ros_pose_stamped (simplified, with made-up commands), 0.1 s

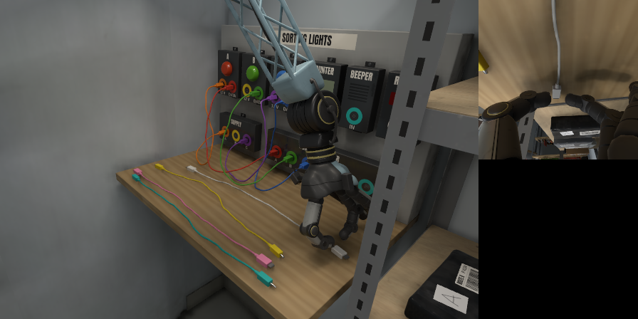R 761 -247 26, 1 -37 -93, 99 -10 5, 23, tips 0 -24 158, 30 124 157, 0 22 160, -30 124 157. Camera 255 -535 447, 57 71 -40, 79 -62 3
pose: {position: {x: 0.7607, y: -0.2475, z: 0.0259}, orientation: {x: 0.731, y: 0.656, z: -0.123, w: 0.145}}
gripper: {position: 0.0228}
thumb: {thumb_x: 0.0000, thumb_y: -0.0241, thumb_z: 0.1577}
index: {index_x: 0.0303, index_y: 0.1243, index_z: 0.1568}
middle: {middle_x: 0.0000, middle_y: 0.0220, middle_z: 0.1599}
ring: {ring_x: -0.0303, ring_y: 0.1245, ring_z: 0.1568}

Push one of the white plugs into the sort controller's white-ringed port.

pose: {position: {x: 0.7605, y: -0.2461, z: 0.0217}, orientation: {x: 0.736, y: 0.649, z: -0.124, w: 0.144}}
gripper: {position: 0.0229}
thumb: {thumb_x: 0.0000, thumb_y: -0.0240, thumb_z: 0.1578}
index: {index_x: 0.0303, index_y: 0.1242, index_z: 0.1574}
middle: {middle_x: 0.0000, middle_y: 0.0220, middle_z: 0.1598}
ring: {ring_x: -0.0303, ring_y: 0.1241, ring_z: 0.1575}
